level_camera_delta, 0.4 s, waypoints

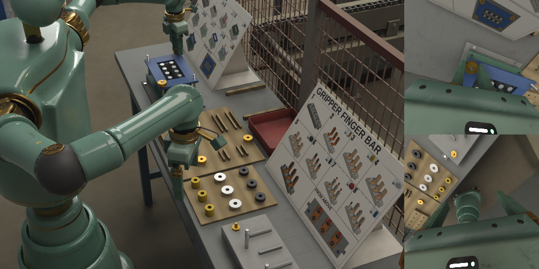R -56 822 907, -1 100 -1, -26 -1 -97, 110. L -111 921 1710, 2 100 -1, 47 -2 -88, 27. Base. Camera 1041, -1 61 79, 100 2 0

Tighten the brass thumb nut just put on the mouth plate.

R500500499500499500500 L500500499502607499494 B499500500
